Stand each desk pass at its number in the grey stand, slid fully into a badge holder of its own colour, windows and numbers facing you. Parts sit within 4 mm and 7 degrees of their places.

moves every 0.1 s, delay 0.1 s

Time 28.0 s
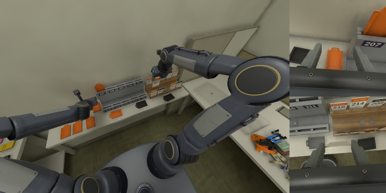C550 R516609378484592535591500541053e563536291 L400637353465558573590499544065e393552257

R446482482499500500500 L467509489489499494500
R446483484 L467510489489499494500
R445484485 L468510490489499495500
R445485486e480505527 L468509490489499495500e492505496
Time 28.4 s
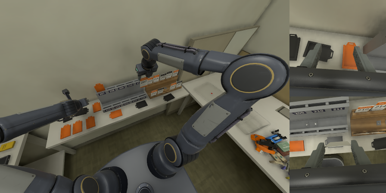C550 R491601370485593534591500541053e557536299 L384642348470573561589499546065e394550252

R446487487500500500500 L469509489489500495500
R446488489499500500500 L468511489489500495500
R445489490 L470511490489499494500
R444490492 L470511490489499494500
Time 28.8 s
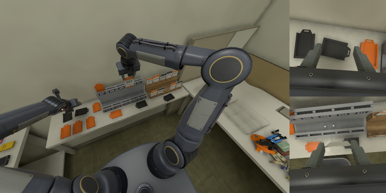C550 R468595364485593533591500540053e544539310 L371646344475584549588499547065e388555250

R443492494500499500500 L469512490488500494500
R443493496 L469513490489500495500
R443495499500500500500 L470514491489499495500
R444497502 L472516491489499495500
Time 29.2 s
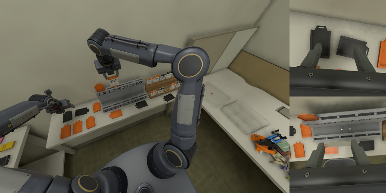C550 R444592362486594532591500541053e524544317 L358652340483592534588499548065e380564251

R445502508500500500500 L477519493489499495500
R447507516 L484523495491499496500
R458513522 L492522497493499497500
R475517523500500501500 L497518498
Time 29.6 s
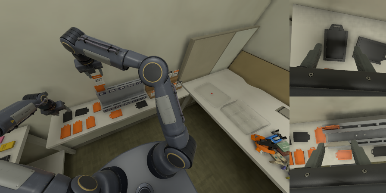C550 R422594366487594532591499541053e499556320 L349661337489597520587499549065e376574256

R489514517 L501510499
R498506509
hold
hold
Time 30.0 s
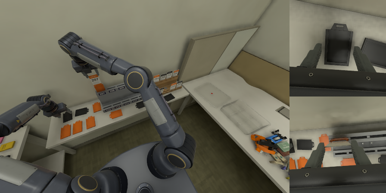C550 R416599372486594531591500541053e494561321 L349665337490598519587500549065e375575257

hold
L501499500
hold
R503499500 L501499501
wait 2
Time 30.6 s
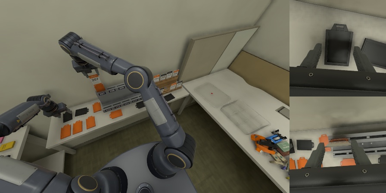C550 R417599372486594532591500541053e494561321 L349665338490598519587500549065e375575257

hold
R501501500 L502502499499500500500
R501503501 L503506499
R501506501 L503508499
R501508500 L502507499
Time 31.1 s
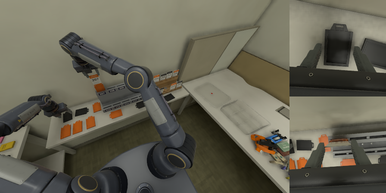C550 R416600373486594532591500541053e495561321 L349666338490598518587500549065e375576258

R502513499500499500500 L501505499
R502519498 L501504499
R502525498e508502509 L501503499
R502529499e507504510 L501502499
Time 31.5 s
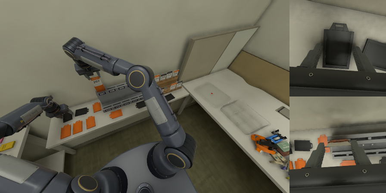C550 R416605373486594531591500541053e496561323 L349669337490598518587500549065e375577259

R502530500e505505508 L501501500
R501527499e502506506 L501501500
R501520499
R501513499
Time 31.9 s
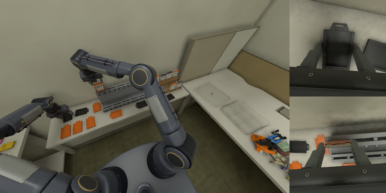C550 R416618373486594531591500542054e499562326 L349670337490598518587500549065e374578259

R502505499
hold
hold
R502499499500500500510 L502499499500501500491
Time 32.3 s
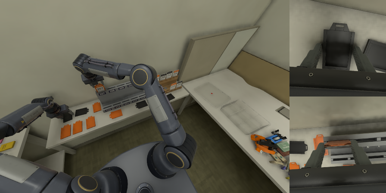C550 R416621373486594531591500541053e499563327 L349670337490598518587500549065e374578259

R502499499500500500504
L501499500500500500500
L501499500
R501499500
